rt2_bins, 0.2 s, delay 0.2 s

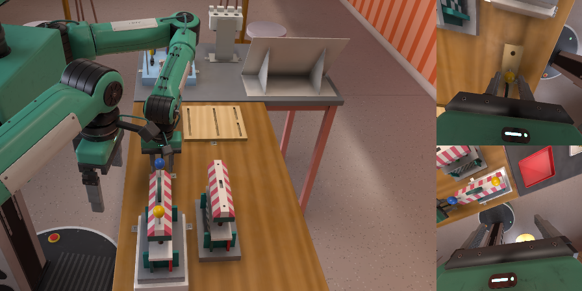R 392 -275 357, 0 0 -100, 0 -100 0, 110. L 425 61 91, 0 1 -100, -98 -19 0, 39. Base. Camera 604 -783 890, -2 77 -63, 99 8 7

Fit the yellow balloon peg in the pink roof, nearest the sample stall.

0 128 128 128 128 128 128 0 128 128 125 128 128 128 165 128 128 128
